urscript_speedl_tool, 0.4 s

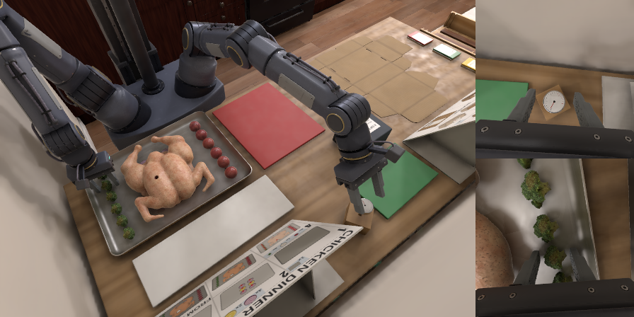R -452 724 428, 0 100 0, -91 0 -41, 47. L 267 616 299, 33 82 -46, -81 0 -58, 60. Base. Camera 742, -6 82 57, 100 7 0

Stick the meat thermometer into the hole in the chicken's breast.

speedl(in_tool([0.000, 0.000, 0.000, 0.00, 0.00, 0.00]), a=5) # right
rq_move(147) # right
speedl(in_tool([-0.044, -0.002, 0.066, 0.00, 0.00, 0.00]), a=5) # left
rq_move(117) # left
set_base([0.000, 0.000, 0.000])
